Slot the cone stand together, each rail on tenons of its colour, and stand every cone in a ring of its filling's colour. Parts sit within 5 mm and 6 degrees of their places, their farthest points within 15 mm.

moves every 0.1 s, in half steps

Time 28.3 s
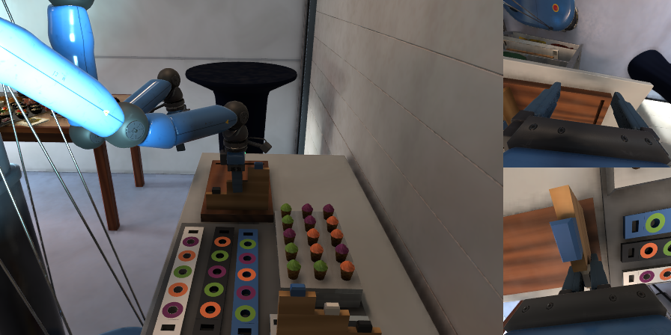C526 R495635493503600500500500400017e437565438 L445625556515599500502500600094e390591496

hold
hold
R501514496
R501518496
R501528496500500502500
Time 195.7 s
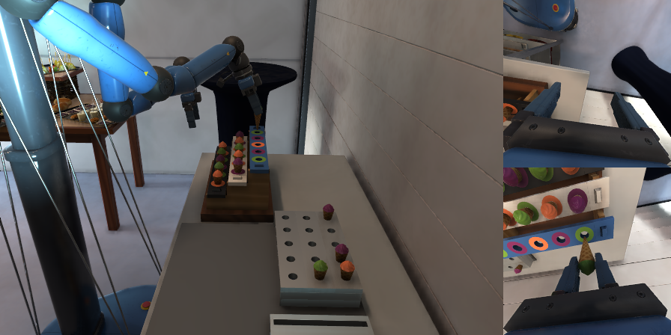C526 R512596564539592499501501600031e438558505 L447625615515599500502500600094e391591555

R500510498
R498522498
R498534500
R498544500
R500546500
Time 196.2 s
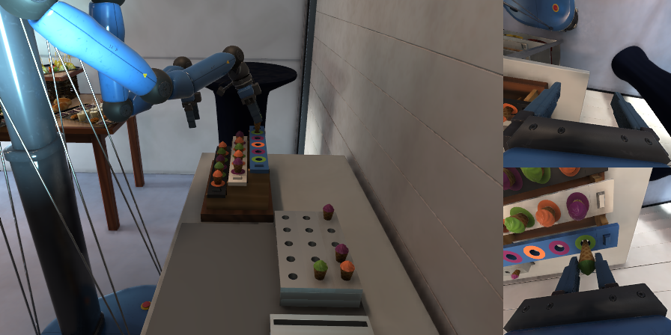C526 R512603564539592499501501600031e437560504 L447625615515599500502500600094e391591555

R500538500
R500526500
R498516500
hold
R500500500
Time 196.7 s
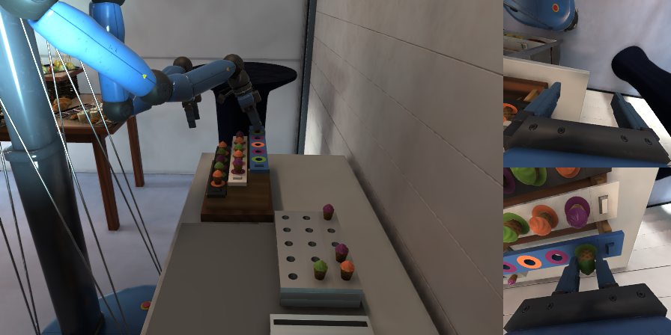C526 R512610564539592499501501600031e437560503 L447625615515599500502500600094e391591555

R500500500
hold
hold
R500498500500500500512
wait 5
R500498500
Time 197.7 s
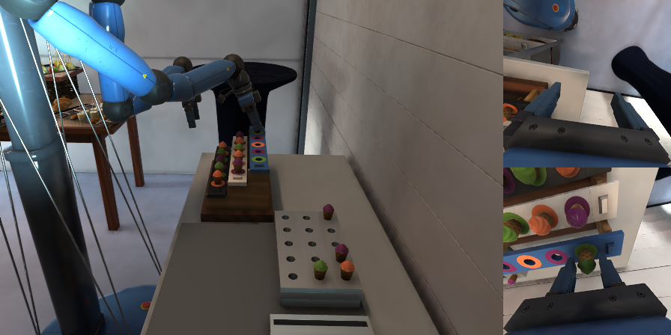C526 R512610564539592499501501600043e437560504 L447625615515599500502500600094e391591555

R500492500
R500474500
R498452500
R506444487
R517454464
